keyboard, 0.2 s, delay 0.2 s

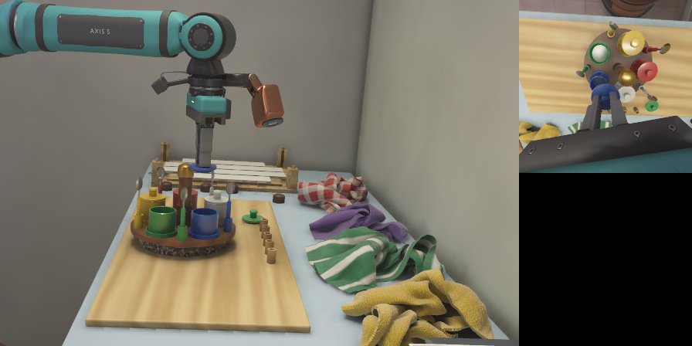R -90 235 1142, 0 100 1, -34 -1 94, 17. Camera 428, 1 22 98, 100 -7 0

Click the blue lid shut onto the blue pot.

> f12 s1 x16
